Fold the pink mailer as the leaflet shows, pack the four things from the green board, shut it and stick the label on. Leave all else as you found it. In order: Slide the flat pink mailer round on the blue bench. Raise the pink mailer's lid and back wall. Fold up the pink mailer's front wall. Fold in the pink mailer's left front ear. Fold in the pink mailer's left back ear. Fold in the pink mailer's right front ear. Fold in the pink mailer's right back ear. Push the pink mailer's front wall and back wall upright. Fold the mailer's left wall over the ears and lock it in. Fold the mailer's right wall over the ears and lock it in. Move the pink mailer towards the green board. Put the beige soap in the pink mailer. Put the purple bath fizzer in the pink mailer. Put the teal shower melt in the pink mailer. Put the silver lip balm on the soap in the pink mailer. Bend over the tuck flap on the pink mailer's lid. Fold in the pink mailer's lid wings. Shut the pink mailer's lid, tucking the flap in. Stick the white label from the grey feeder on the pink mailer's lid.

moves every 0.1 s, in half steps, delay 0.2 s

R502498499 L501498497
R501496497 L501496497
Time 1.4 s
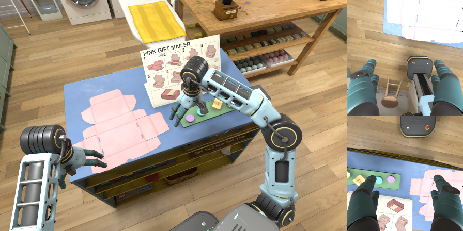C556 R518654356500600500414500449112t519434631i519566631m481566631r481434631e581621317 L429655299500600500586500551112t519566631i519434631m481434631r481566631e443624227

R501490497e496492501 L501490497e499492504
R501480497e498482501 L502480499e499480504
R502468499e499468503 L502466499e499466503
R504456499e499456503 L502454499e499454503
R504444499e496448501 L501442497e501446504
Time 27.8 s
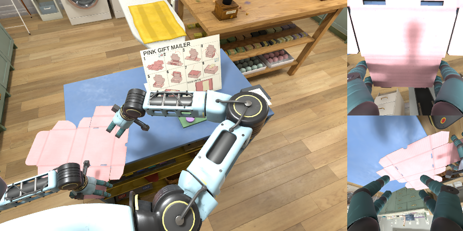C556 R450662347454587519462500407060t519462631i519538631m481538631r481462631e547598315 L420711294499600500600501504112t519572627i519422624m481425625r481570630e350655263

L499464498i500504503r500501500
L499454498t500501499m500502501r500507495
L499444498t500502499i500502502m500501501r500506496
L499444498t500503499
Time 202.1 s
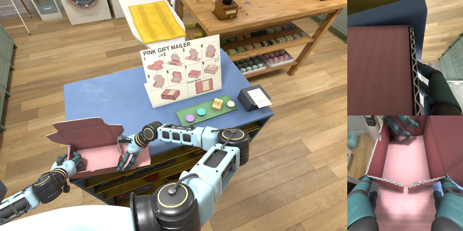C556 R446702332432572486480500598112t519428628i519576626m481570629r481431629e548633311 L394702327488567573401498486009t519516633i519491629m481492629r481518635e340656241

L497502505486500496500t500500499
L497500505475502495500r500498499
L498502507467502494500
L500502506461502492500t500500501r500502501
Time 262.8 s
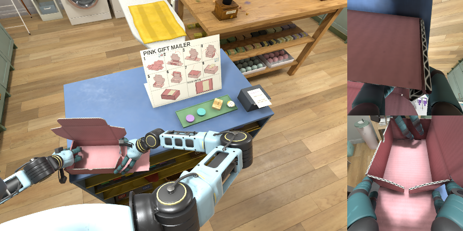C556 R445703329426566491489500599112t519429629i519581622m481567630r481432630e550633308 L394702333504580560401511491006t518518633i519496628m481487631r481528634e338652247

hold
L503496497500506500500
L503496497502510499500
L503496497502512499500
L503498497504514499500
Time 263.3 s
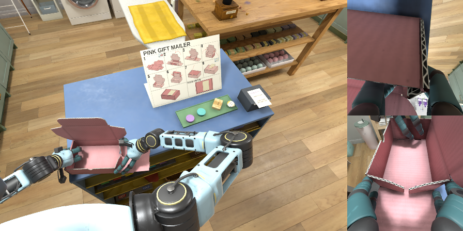C556 R445703329426566492489500599112t519429629i519581622m481567630r481432630e550633308 L394702333505580560401512492006t518518633i519496628m481487631r481528634e338652246

L503498497504514499500
L505498496506514498500
L505496496508512498500
L505496496508510499500
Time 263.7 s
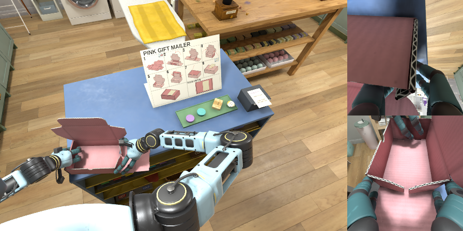C556 R445703329426566492489500599112t519429629i519581622m481568630r481432630e550633308 L394702333509579561401512499006t518518633i519496628m481487631r481528634e336650246

L503496495510506499500
L503498495512506498500
L503498495514504498500
L503498495514502498500
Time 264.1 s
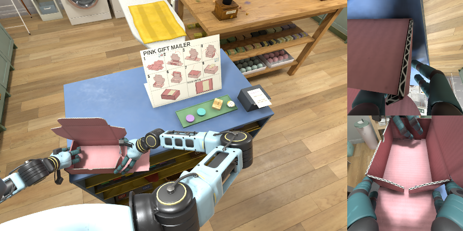C556 R446703329426566492489500599112t519429629i519581622m481568630r481432630e550633308 L395702333512576564401511505006t518518633i519496629m481487631r481528634e335649244

L503498495514500498500
L503498495514500498500
hold
hold
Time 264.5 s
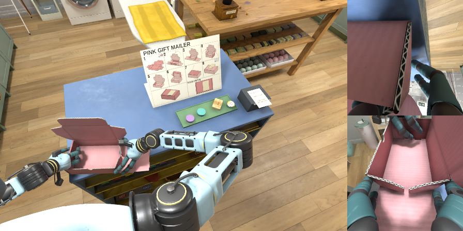C556 R445703329426566492489500599112t519429629i519581622m481568630r481432630e550633308 L395702332513571569401512506006t518518633i519496629m481487631r481528634e335650240

L504498499504500499500
hold
hold
hold
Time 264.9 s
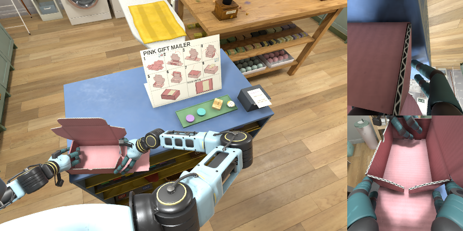C556 R445703329426566492489500599112t519429629i519581622m481568630r481432630e550633308 L395702332513569571401512507006t518518633i519496629m481487631r481528634e335650239

L503498497504500499500
L503498497506500498500
L503498497508500499500
L503498497510500499500
L503498497510500499500
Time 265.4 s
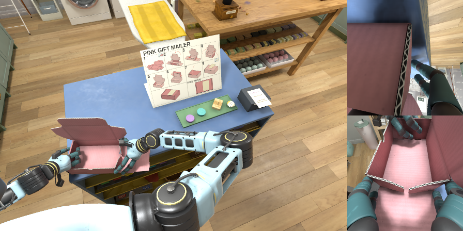C556 R445703329426566492489500599112t519429629i519581622m481568630r481432630e550633308 L395702332513567573401512507006t518518633i519496629m481487631r481528634e335650239

L503498495512500498500
L503498495510500499500
L503498495510500499500
L503500497508500498500
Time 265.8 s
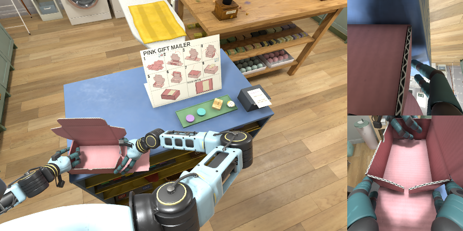C556 R445703329426566492489500599112t519429629i519581622m481568630r481432630e550633308 L395702332513564576401511507006t518518633i519496629m481487631r481528634e335651237

hold
L502500499
hold
hold
R496502499t500502501i500496502 L502500499502500499500
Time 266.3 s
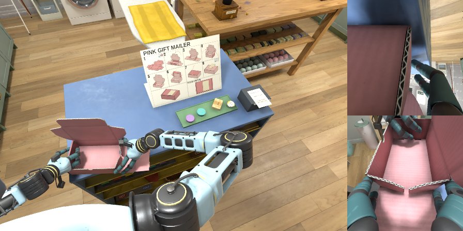C556 R445703329426566492489500599112t519429629i519581622m481568630r481432630e550633308 L394701332513562577401512507006t518518633i519496629m481487631r481528634e335651236

R494502500t500501500i500499501 L502500499498500501500
R491502499500502500500t500499499i500501499m500501500r500499499 L504500501497500503500
R491502499t500497498i500503498m500504499r500496498 L504498501495502504500
R489500499t500495497i500505497m500506498r500494497 L504498501494502502500
R489500499t500491494i500508495m500514491r500490494 L504496501494502502500
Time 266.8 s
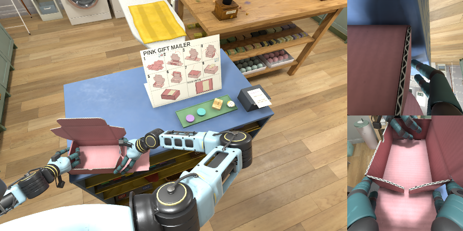C556 R445703329426566492489500599112t519428628i519583621m481568629r481431629e550633308 L394702332512564576401511507006t518518633i519496629m481487631r481528634e335651237

R489500499t500493495m500513490 L504498501494502502500
R491500499500500500500t500496497m500510492 L504498501492502502500
R491500499m500502498 L502498499492502502500
R491500499499502498500i500497502m500498501 L504498499492502502500
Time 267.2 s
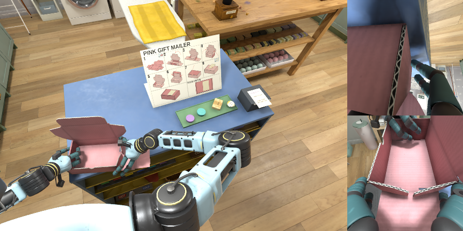C556 R444703329426566493490500600112t519420623i519593614m481581622r481422624e549634309 L395702332512567574401510507006t518517633i519495629m481487631r481528634e335651238

Rt500501500i500496503 L504498499494500502500
Ri500495504m500498502 L504498499
Ri500495503
Rm500499501
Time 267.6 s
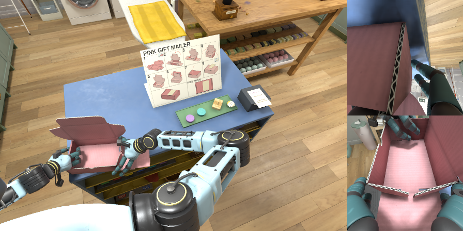C556 R443703330426567494492500600112t519420622i519591615m481581621r481421623e549634309 L394702332511570571401508507006t518518633i519495629m481487631r481528634e335650240

hold
Ri500497501
Rt500504504i500499501m500494504r500506504
Rt500510507i500501500
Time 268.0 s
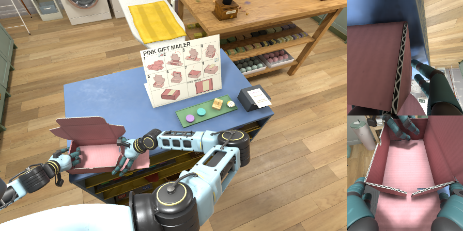C556 R443703330426567494493500600112t519421622i519587618m481579623r481421623e549634309 L394702332510570570401508507006t518518633i519496629m481487631r481528634e335651240

hold
R497500497m500495503r500506503
Rt500499499i500499500m500495503r500505503
Rt500501500i500499500m500497502r500502501
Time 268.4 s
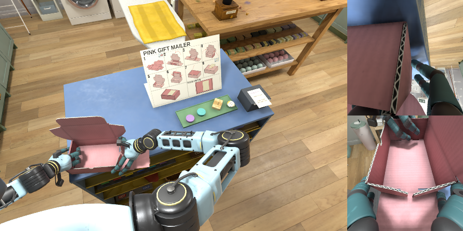C556 R443703330426567494492500600112t519429628i519591616m481575626r481427627e549634309 L394702332510570570401508507006t518518633i519496629m481487631r481528634e335651240

Rt500512505i500488509m500484506r500515506
Rt500526508i500475514m500468508r500533507
Rt500535507i500462518m500453507r500547505
R497500497i500461517m500457505
